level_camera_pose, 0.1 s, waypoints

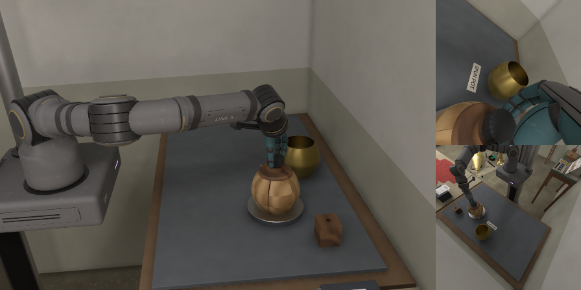R 118 520 918, 0 100 -1, 43 1 90, 49, tips 13 8 105, 18 70 105, 3 70 106. Base. Camera 694, -2 46 89, 100 5 0
R530630479500600499543501590049t500500500i500500500m500500500 B500500500

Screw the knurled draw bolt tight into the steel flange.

R529630479500600500495500600041t500505500i500495500m500494500 B500499500
